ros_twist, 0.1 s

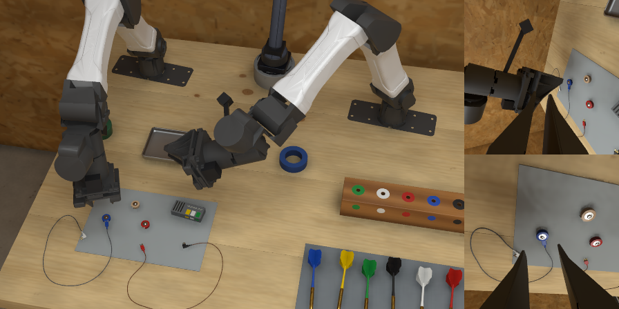R 500 -232 54, 26 12 -96, -47 88 -2, 38. L 418 -99 160, 20 -90 -38, -2 39 -92, 15. Camera 1205 297 1172, -61 -21 -76, -29 96 -3

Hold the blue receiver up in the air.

right_twist: {linear: {x: 0.011, y: 0.003, z: -0.022}, angular: {x: 0.00, y: 0.00, z: 0.00}}
right_gripper: {position: 0.038}
left_twist: {linear: {x: 0.000, y: 0.000, z: 0.000}, angular: {x: 0.00, y: 0.00, z: 0.00}}
left_gripper: {position: 0.015}
